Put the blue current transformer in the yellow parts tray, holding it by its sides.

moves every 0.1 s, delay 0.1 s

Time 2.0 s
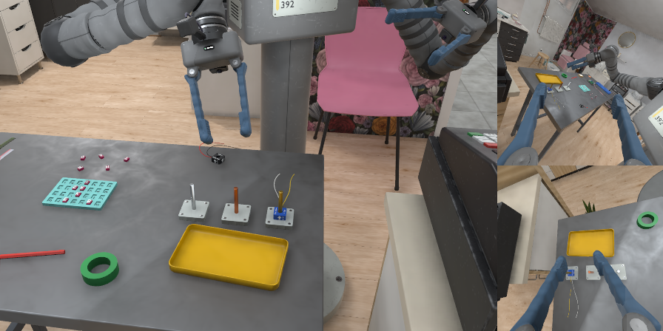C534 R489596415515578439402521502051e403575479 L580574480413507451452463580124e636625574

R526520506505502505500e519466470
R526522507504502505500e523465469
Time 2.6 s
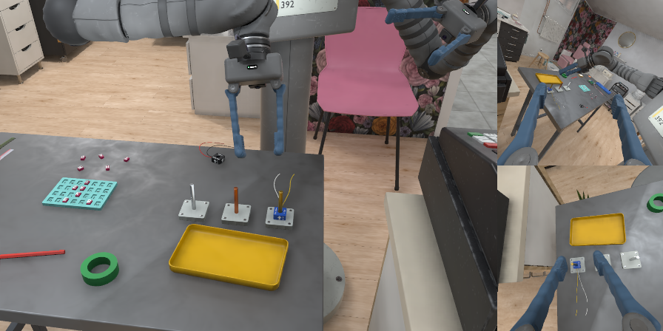C534 R503607419505582443401512509051e415558463 L580574480413507451452463580124e636625574

R526538518498505509500e566452464
R522536517497506509500e571458469
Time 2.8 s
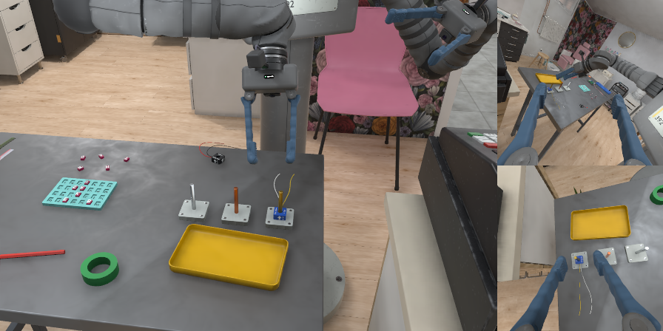C534 R509613422499582443401507511051e424550456 L580574480413507451452463580124e636625574

R514528513498505507500e558470479
R507516508
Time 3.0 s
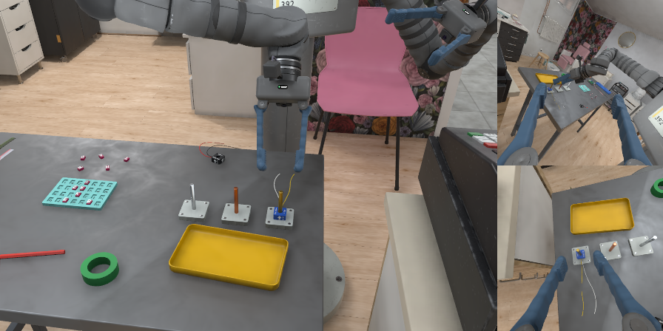C534 R513619425494580441401503514051e436543451 L580574480413507451452463580124e636625574

R502507503500501502500
hold
